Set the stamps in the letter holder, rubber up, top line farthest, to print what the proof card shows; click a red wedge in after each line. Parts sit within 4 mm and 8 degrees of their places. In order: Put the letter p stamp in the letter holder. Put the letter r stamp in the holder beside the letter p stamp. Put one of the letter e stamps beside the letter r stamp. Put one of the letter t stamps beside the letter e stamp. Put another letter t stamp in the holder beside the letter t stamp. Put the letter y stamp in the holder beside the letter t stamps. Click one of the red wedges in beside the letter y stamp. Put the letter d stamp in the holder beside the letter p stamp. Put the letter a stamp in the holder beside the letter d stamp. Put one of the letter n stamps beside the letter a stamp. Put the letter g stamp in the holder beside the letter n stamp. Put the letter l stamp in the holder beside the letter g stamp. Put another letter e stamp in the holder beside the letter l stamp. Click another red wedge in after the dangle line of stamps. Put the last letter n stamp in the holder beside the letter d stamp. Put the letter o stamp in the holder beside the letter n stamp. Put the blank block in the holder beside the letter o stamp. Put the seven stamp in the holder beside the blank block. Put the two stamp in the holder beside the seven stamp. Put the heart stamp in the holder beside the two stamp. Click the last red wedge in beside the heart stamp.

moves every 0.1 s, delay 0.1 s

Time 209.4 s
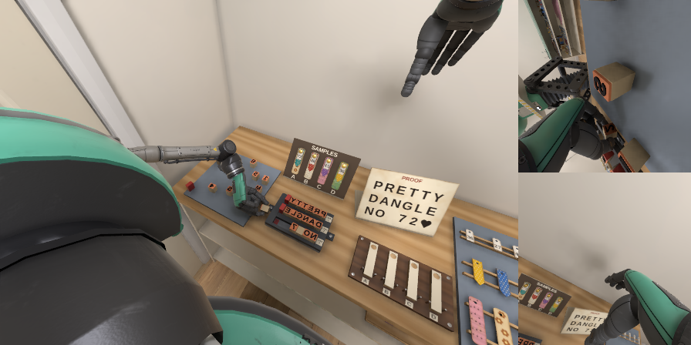C548 R572539345500600499561500580096t515488623i521606624m504606625r487607622l472604602e594508249 L501639339584551482537469588009t515470625i515436626m506456574r490460566l479461560e421562319 E537546

L500499500t500497499i500504499
L500496500t501492497i502509497m500500498r500500498l500500498
L500491500t501487495i502513495m500500497r500500497
L500481499t501486496m500500497l501500497
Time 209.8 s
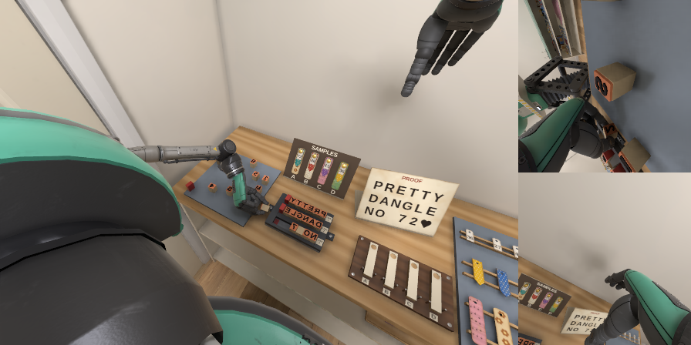C548 R572539345500600499561500580096t515488623i521606624m504606625r487607622l472604602e594508249 L501639339584551482537469588007t515469625i515438626m506456574r490460566l479461559e420562319 E537546

L500472499t501486496i502513496m500500497r500500497
L499469500500499501500m500500497r500500497l501500497
L499472500500497503500m500500497
L499481500501493509500m500500497r499500497l500500498
